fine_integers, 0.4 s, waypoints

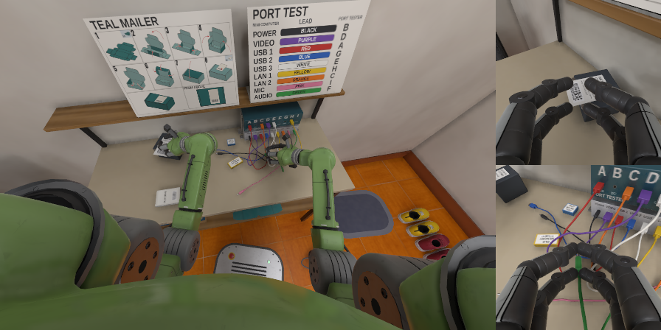R 542 -30 135, 48 63 -61, 74 -66 -10, 0, tips 18 -6 146, 18 5 146, -18 8 147, -18 -8 147. L 496 407 187, 31 83 -47, 94 -35 0, 13, tips 18 15 146, 18 -14 147, -18 -15 147, -18 14 147. Base. Camera 100 9 735, 52 7 -85, 13 -99 0
54157,-3033,13519,-22937,-9621,-10575,0,1844,-605,14610,1842,499,14613,-1842,788,14668,-1842,-818,14665,49558,40678,18695,-18722,-13046,-11284,1283,1842,1455,14642,1842,-1428,14650,-1842,-1452,14680,-1842,1432,14686,0,0,0

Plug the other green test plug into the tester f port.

63152,-8136,15631,-24218,-5560,-14889,0,1844,283,14211,1842,-832,13969,-1842,-720,13940,-1842,674,13967,49562,40684,18689,-18722,-13047,-11283,1285,1842,1403,14601,1842,-1412,14581,-1842,-1481,14682,-1842,1395,14654,-5,-2,-1
